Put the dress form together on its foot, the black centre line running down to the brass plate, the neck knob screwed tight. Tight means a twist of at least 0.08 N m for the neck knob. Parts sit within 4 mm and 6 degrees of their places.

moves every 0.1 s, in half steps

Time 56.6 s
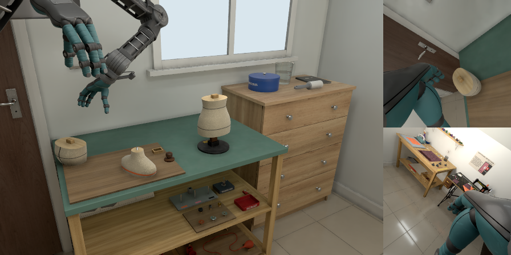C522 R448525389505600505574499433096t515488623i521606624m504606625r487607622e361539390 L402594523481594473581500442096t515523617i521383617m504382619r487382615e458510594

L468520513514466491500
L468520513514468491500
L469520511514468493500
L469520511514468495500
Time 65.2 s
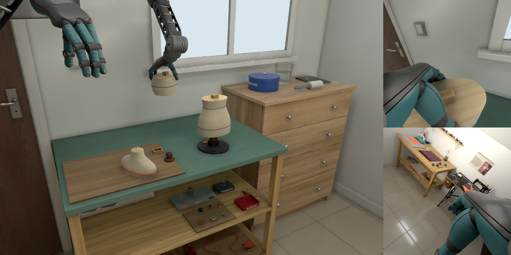C522 R448525389505600505574499433096t515488623i521606624m504606625r487607622e361539390 L472575590517589542592501462096t515508623i521393623m504389623r488388619e451475612

L597466496500532500500
L599476490500532500500t498473501r500513504
L600486486500532498500
L601494483500534498500
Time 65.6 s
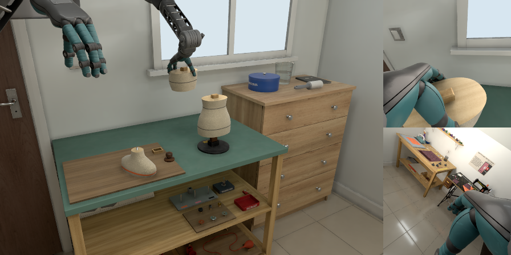C522 R448525389505600505574499433096t515488623i521606624m504606625r487607622e361539390 L494571587526589537580501441096t515508623i521393623m504389623r487388620e455479610

L601498481500534500500r501514504e529530474
L602500477500532500500e532528470
L602500475500532498500
L590504474500530498500i499523504r501515504
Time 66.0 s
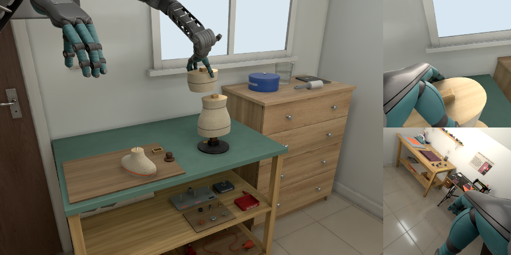C522 R448525389505600505574499433096t515488623i521606624m504606625r487607622e361539390 L517571582534589530564501423096t516508623i521393623m504389623r488389620e461486604

L580508476500526498500
L557512483500518498500
L533512489500510498500
L514508495
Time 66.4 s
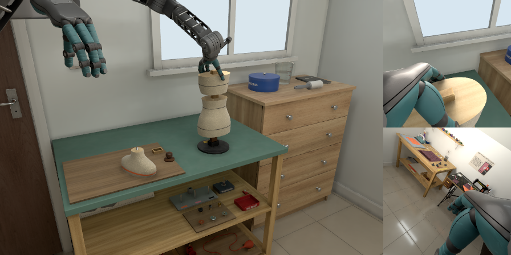C522 R448525389505600505574499433096t515488623i521606624m504606625r487607622e361539390 L527573579537589526555501416096t516508623i521393623m504389623r487389620e465490599

L505504497498502500500
hold
hold
L500502500t496474501r501516504
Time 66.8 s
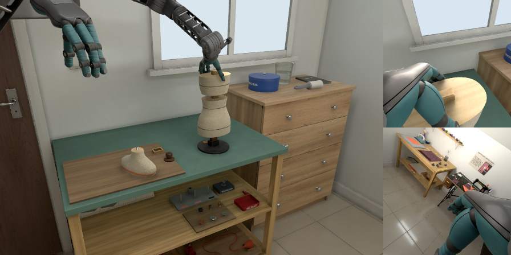C522 R448525389505600505574499433096t515488623i521606624m504606625r487607622e361539390 L528574578538589525554501416096t516508623i521393623m504389623r487389620e465491598

L500506498
L500508498
L500508500
L500508500
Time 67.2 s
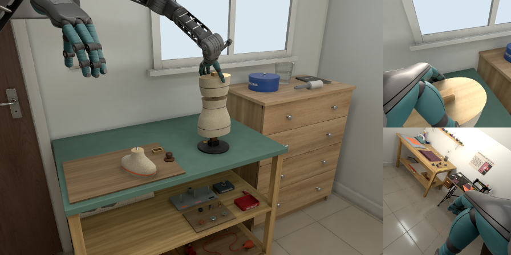C522 R448525389505600505574499433096t515488623i521606624m504606625r487607622e361539390 L528575578538589525554501416096t516508623i521393623m504389623r487389620e466492598

L500508500
L500508500
L500510500
L500510500
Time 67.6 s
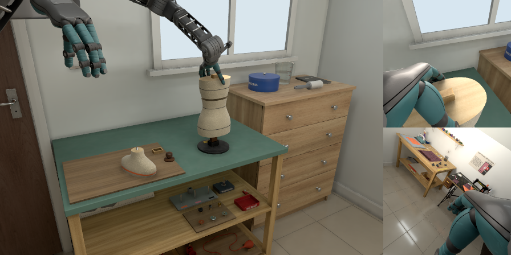C522 R448525389505600505574499433096t515488623i521606624m504606625r487607622e361539390 L528578578538589525554501416096t516508623i521393623m504389623r487389620e466493597

L500510500
L500510500
L500510500
Lt495475501i500523504
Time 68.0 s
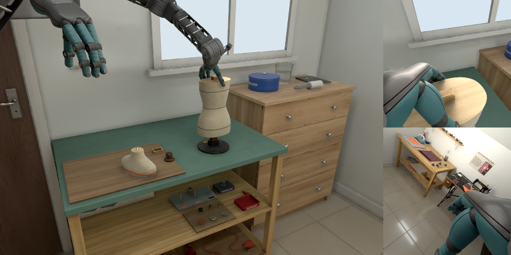C522 R448525389505600505574499433096t515488623i521606624m504606625r487607622e361539390 L528580578538589525554501416096t516508623i521393623m504389623r488389620e466494596

L500502500
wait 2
Lt497488502i500512503m500508501r500508502
L500500500t501500500i499500500m499500500r499500500
Lt500502500i500498499m500498499r500498499
Lt500503499i500496497m500496497r500496497
Lt500508498i500489493m501490493r501493495
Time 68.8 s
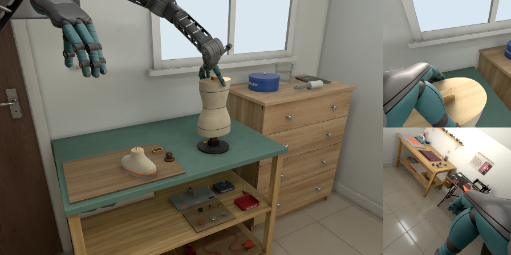C522 R448525389505600505574499433096t515488623i521606624m504606625r487607622e361539390 L528580578538589525554501416096t516512623i521391622m504387622r487387619e466494596

L500498500t500516492i500486491m500490493r500493494
L500482500t497512494i500492495m500496497r500497497
L500462500t498505496i500501501m500503502
L500444500t499499499r500501501
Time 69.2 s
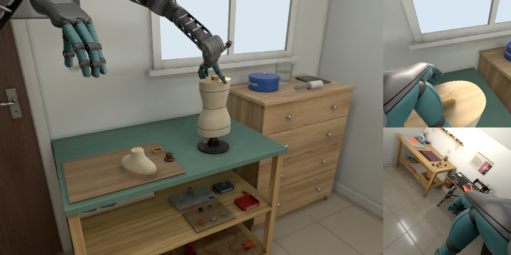C522 R448525389505600505574499433096t515488623i521606624m504606625r487607622e361539390 L528576578538589525554501416096t514525617i521380615m504380617r488381614e466492598

L500436500
L500440500t501499500m500501500
L500452500
L500474500
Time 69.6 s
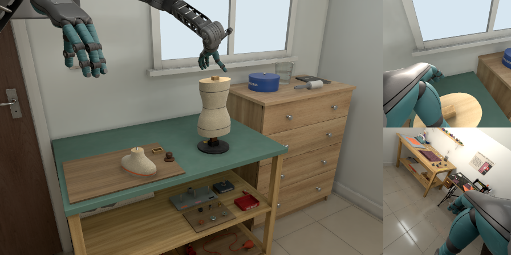C522 R448525389505600505574499433096t515488623i521606624m504606625r487607622e361539390 L528564578538589525554500416096t515523616i521383618m504383619r488382615e464487601

L500490500
hold
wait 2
Lt500499501i500501501r500502501
Lt502496503i501505504m501503502r499519503
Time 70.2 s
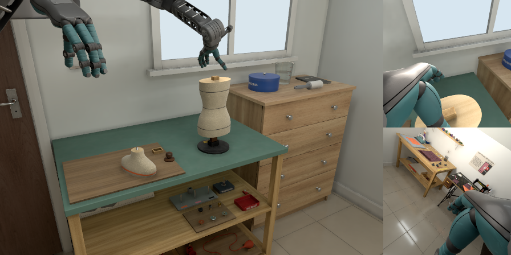C522 R448525389505600505574499433096t515488623i521606624m504606625r487607622e361539390 L528562578538589525554501416096t515523617i521383618m504383619r488382615e464486601

Lt502493505i502510506m501507505r500559493
Lt502490506i502511506m502510506r502573464
Lt499492504i502507504r503553452
Lt498495502m501505502r502521459
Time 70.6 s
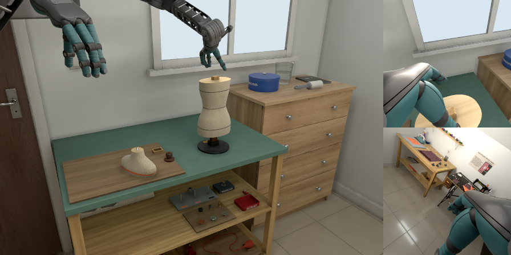C522 R448525389505600505574499433096t515488623i521606624m504606625r487607622e361539390 L528562578538589525554501416096t517514623i523394624m506392624r489457586e464486601

hold
hold
L479498503497494503500t500495501i500505500m500507500r500500498
L455498508494488507500t500488501i500512500m500513500
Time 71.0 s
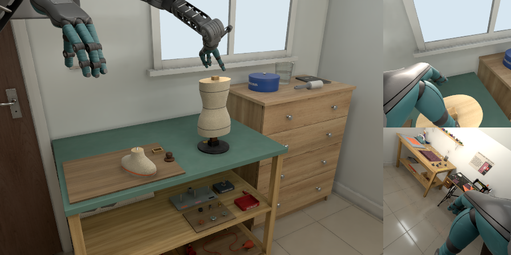C522 R448525389505600505574499433096t515488623i521606624m504606625r487607622e361539390 L527562578537589525555500416096t515512623i524396625m506394625r490460567e463486602

L432498511493480511500i500510500m500513500
L415500511491474514500t500488500m500512500
L407502509486472515500t499495500i500501499m500506500
L406504505484470515500i500499500m500501500
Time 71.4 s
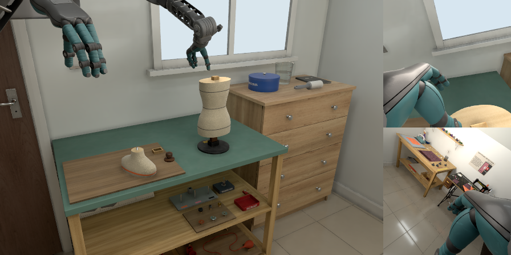C522 R448525389505600505574499433096t515488623i521606624m504606625r487607622e361539390 L508562580524594523569500428073t515497624i524408625m506410625r490460567e458480607

L408504499484468515500t500490500i500506500m500504500r500500498
L411504494484470515500t500498500i500503500m500501500r500500499
L416508489482470514500t501490500i500505500m500505500r500500499
L420516483483468512500t500503500i500500499m500499500r500500501
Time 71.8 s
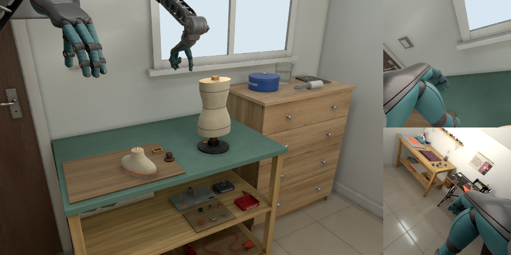C522 R448525389505600505574499433096t515488623i521606624m504606625r487607622e361539390 L489563579510598515584500445065t515492624i524412625m506413625r490460565e452473612

L425530478481470510500i500499500
L428544473481470510500i500499500
L432558468479470510500
L434568464480470508500
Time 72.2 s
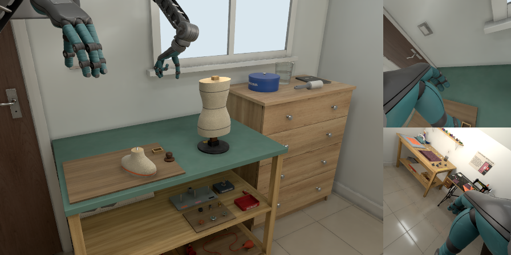C522 R448525389505600505574499433096t515488623i521606624m504606625r487607622e361539390 L474571573502600505593500463068t515494624i524411625m506412625r490460566e450471613

L440570459480472506500
L444570452480472506500
L446570448479472503500
L449568445479472501500
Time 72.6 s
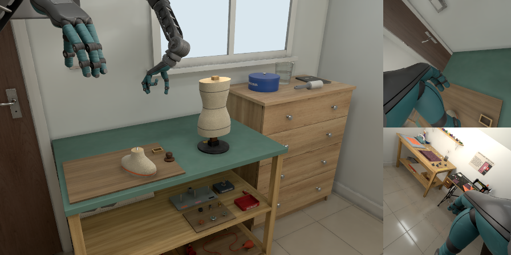C522 R448525389505600505574499433096t515488623i521606624m504606625r487607622e361539390 L460588561498599488599500487068t515494624i524412625m506411625r490460566e452476612

L455568440479472501500
L458568435479472501500
L462566434482472500500
L465564430482474498500
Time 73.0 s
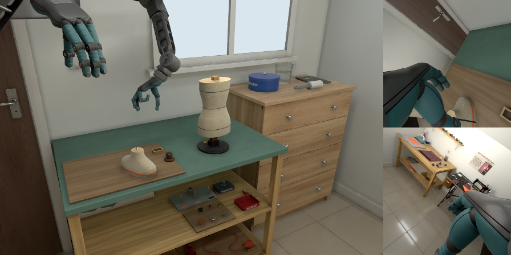C522 R448525389505600505574499433096t515488623i521606624m504606625r487607622e361539390 L451601549501597475600501506068t515494624i524412625m506411625r490460566e453486609

L468564427482476496500e509552478
L470562425482476496500
L475558422482476496500
L476556427484476496500
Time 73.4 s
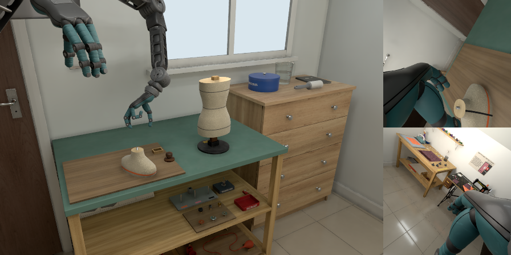C522 R448525389505600505574499433096t515488623i521606624m504606625r487607622e361539390 L444616530510592463596501527068t515494624i524412625m506411625r490460566e455499604

L482546436487482495500
L489532452491486496500
L496516474495492497500
hold
